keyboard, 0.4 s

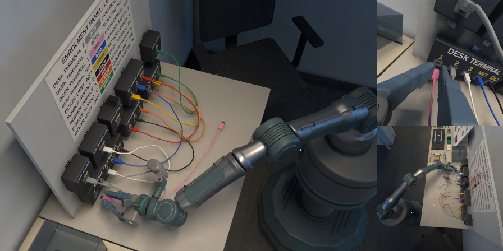R -275 1191 545, -85 35 39, 36 -14 92, 14. Base. Camera 1254, -1 82 57, 100 1 0

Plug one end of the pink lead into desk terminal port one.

> a16 r1 w6 i1 e1 x14
